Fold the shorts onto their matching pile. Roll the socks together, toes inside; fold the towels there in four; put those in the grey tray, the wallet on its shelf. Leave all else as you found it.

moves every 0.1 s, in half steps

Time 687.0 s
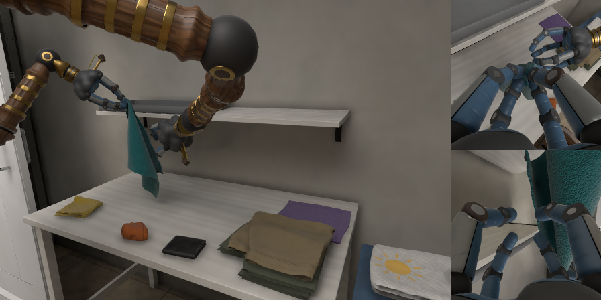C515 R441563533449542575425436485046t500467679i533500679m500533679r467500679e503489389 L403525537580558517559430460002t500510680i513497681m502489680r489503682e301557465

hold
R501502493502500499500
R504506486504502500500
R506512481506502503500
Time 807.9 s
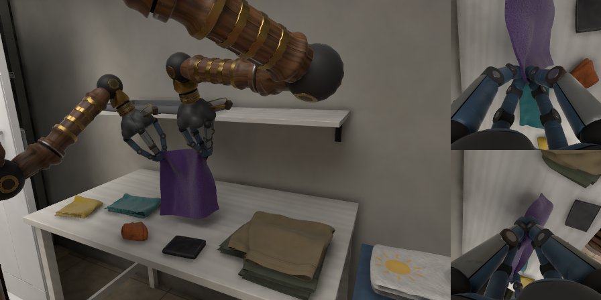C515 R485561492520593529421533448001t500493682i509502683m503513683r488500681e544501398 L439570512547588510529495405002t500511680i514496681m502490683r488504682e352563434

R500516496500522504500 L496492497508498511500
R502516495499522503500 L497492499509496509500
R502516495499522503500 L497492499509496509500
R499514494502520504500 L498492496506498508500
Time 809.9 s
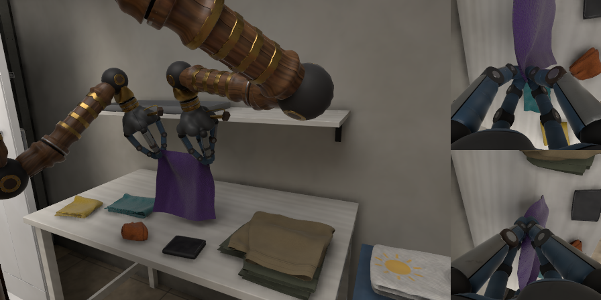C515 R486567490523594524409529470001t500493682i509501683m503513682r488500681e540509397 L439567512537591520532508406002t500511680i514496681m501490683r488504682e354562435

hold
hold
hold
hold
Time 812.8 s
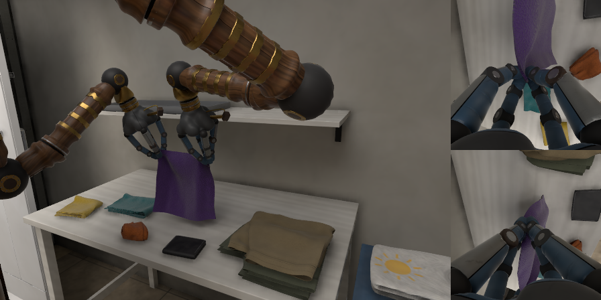C515 R486567490523594524409529470001t500493682i509501683m503513682r488500681e540509397 L439567512537591520532508406002t500511680i514496681m501490683r488504682e354562435

R498506501 L498506501
R499514503 L500514504501500502500
R503520505 L502520508
R505526509 L504526512
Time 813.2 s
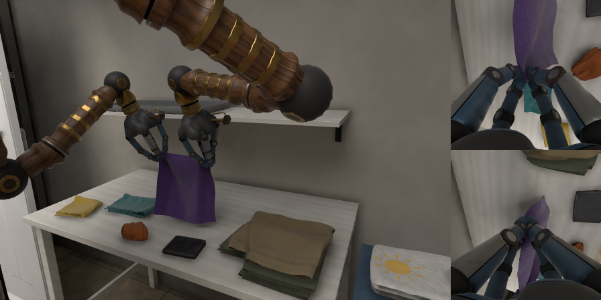C515 R486571491523594524409529471001t500493682i509501683m503513682r488500681e539510397 L439571513536591520532508406002t500511680i514496681m501490683r488504682e354562435

R506528512 L502528512500502500500
R506526512502500499500 L503528514
R507526514 L504526516
R506526515504500498500 L505524518502500499500
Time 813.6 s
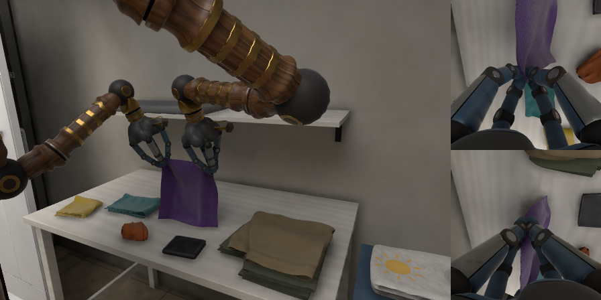C515 R489577495523594525409530471001t500493682i509501683m503513682r488500681e538512397 L441578517536591520531508405002t500511680i514496681m501490683r488504682e354563435

R507524517 L506522520
R508520520 L507522521
R509518522502500499500 L507520521502500499500
R511518521504500498500 L508518523
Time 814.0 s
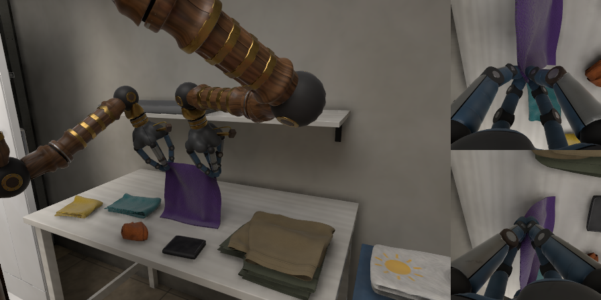C515 R490582499524594525409531471001t500493682i509501683m503513682r488500681e537513398 L443582521536591520531509405002t500511680i514496681m501490683r488504682e354562437

R508518520504500500500 L508518523
R508518520 L509518522502500499500
R509520522504500498500 L508520520504500498500
R509520522 L508520520
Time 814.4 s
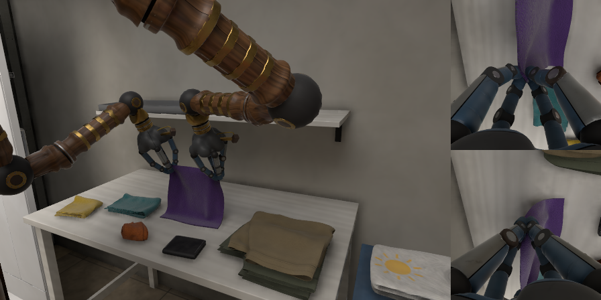C515 R493587505525593527410532472001t500493682i509501683m503513682r488500681e535514400 L445588527536591521531510405002t500511680i514496681m501490683r488504682e355561439

R508520520 L507520521
R508520520502500499500 L507520521e499494521
R508520520504500500500 L508520520504500498500e499496519
R508520520 L507520521
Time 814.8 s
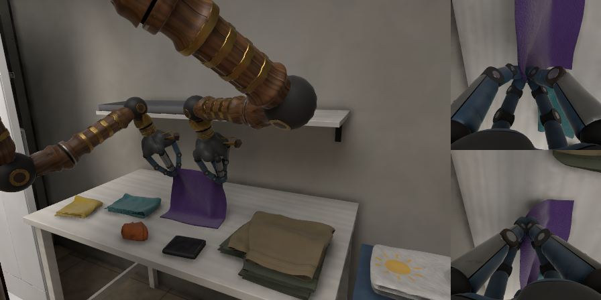C515 R495592510525593529410533472001t500493682i509501683m503513682r488500681e533515402 L447592532537590522531510406002t500511680i514496681m501490683r488504682e355561443

R508520520502500499500 L508520520
R508518520 L508520520502500499500
R510520520504500498500 L509520522504500498500
R508520520 L508518520
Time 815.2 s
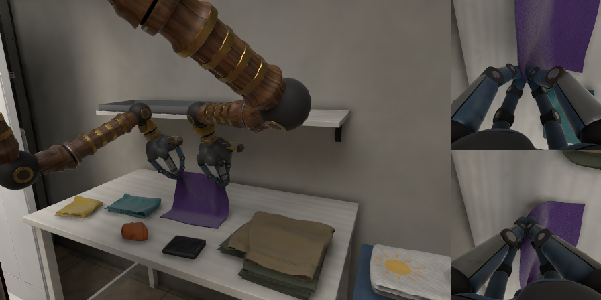C515 R498597515526592530410534473001t500493682i509501683m503513682r488500681e531516404 L450598538537590523531512406002t500511680i514496681m501490683r488504682e356560445

R508520520 L507520519
R508520520504500498500 L508520520504498498500
R508520520 L509520522
R508518520e490498519 L508520520
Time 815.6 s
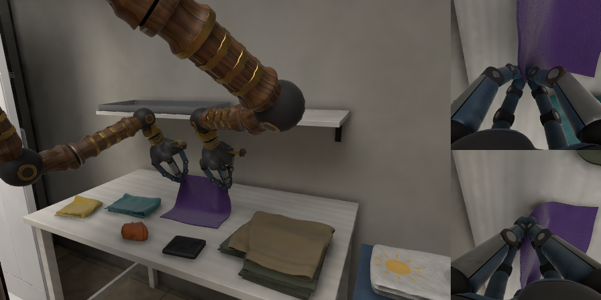C515 R500602520526591531410535473001t500493682i509501683m503513682r488500681e529517407 L452602543537589525532513406002t500511680i514496681m501490683r488504682e357559448

R508518520502500499500e490498519 L507520521504500498500
R508520520504500498500e488502515 L507520521
R508520520 L508518520
R510520520 L508518520504500498500
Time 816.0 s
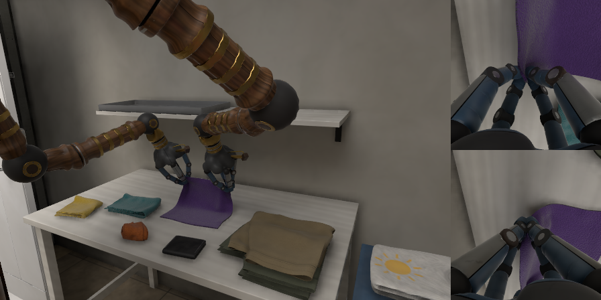C515 R503607525527591532410536473001t500493682i509501683m503513682r488500681e527517411 L455607548538589526532514406002t500511680i514496681m501490683r488504682e358557452

R507518519504500500500 L507518519
R506514515 L506516515
R505510509 L504510512
R503506505 L504506507
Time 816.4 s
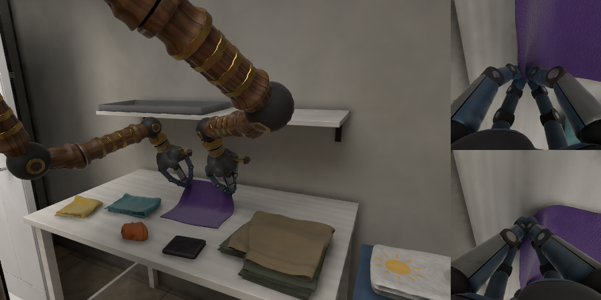C515 R504610529527590533410536474001t500493682i509501683m503513682r488500681e524518412 L456611551538588527532514406002t500511680i514496681m501490683r488504682e359556455

hold
R500498500
hold
hold
hold
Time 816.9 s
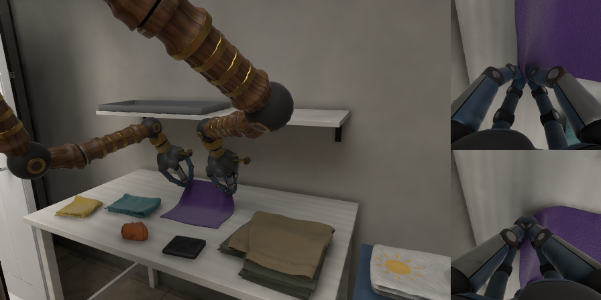C515 R505611529527590533410536474001t500493682i509501683m503513682r488500681e524518413 L457611552538588527532515406002t500511680i514496681m501490683r488504682e359556455

hold
hold
hold
hold
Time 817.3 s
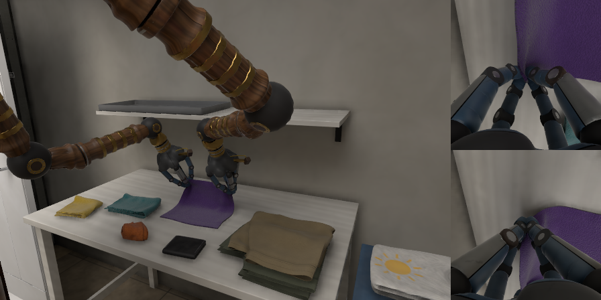C515 R505611529527590534410536474001t500493682i509501683m503513682r488500681e524518413 L457611552538588527532515406002t500511680i514496681m501490683r488504682e359556455

R496496493502500499500 L495496494502500499500
R494492488504500498500 L492494489504500498500
R491490482505500497500 L489492483505500497500
R489490479507500496500 L487488480507498496500
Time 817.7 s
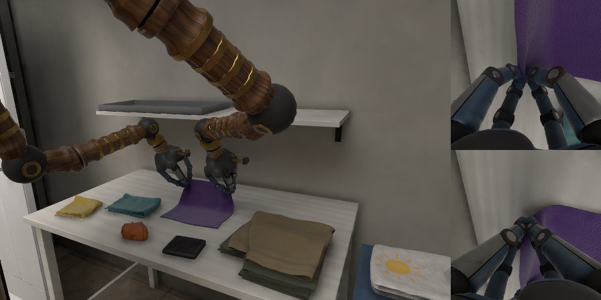C515 R503609527528589536411538475001t500493682i509501683m503513682r488500681e525519410 L455610549540587529532517407002t500511680i514495681m501490683r488504682e358558451

R488492477507500496500 L485492476507498496500
R490494476507500496500 L485492476508498498500
R487496475507500496500 L485496476510498497500
R487498475507500496500 L484498474509500495500
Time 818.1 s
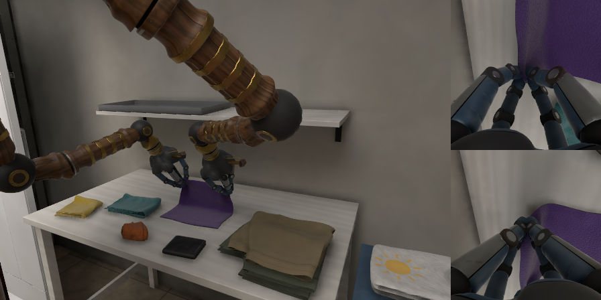C515 R501608522530586541412542477001t500493682i509501683m503513682r488500681e527521404 L452609544542584535534522408002t500511680i514495681m501490683r488504682e355561442

R486498478507498496500 L484498474508500498500
R488498477507500496500 L486498473508498498500
R487502475507500496500 L487502475508498498500
R489504474507500496500 L487506475507498496500
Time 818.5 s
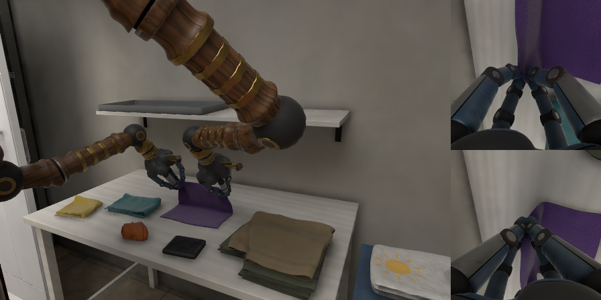C515 R499608517532583546413545479001t500493682i509501683m503513682r488500681e527524398 L450609539543581540535526410002t500511680i514495681m501490683r488504682e352563432

R490508476507500496500 L489508474507500496500
R491510478507500496500 L490510476508500498500
R491510478507500496500 L490510476508498498500
R490510476507500496500 L490510476508498498500
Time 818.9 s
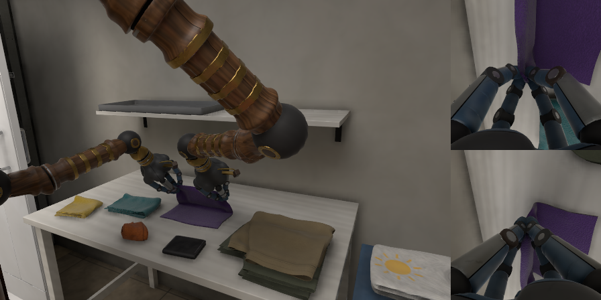C515 R497611513534580550414548481001t500493682i509501683m503513682r488500681e527528392 L448611534544578544536530412002t500511680i514495681m501490683r488504682e350564423

R491512478507500496500 L490512476508500498500
R492514477507500496500 L488512477507500496500
R491512478505500497500 L488512477507500496500
R491512478505500497500 L489514479508500498500
